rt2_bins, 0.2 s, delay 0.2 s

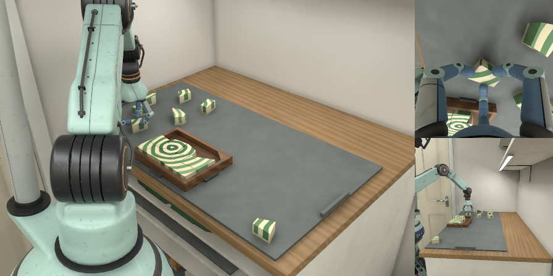R 379 462 916, 0 -1 -100, 96 -27 1, 34, tips 0 -25 132, 22 11 133, -22 12 133. Base. Camera -275 -591 1592, 58 63 -52, 73 -69 -3

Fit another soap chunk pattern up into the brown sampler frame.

0 128 128 140 128 128 128 221 128 128 128 128 128 128 128 128 128 128 128 128
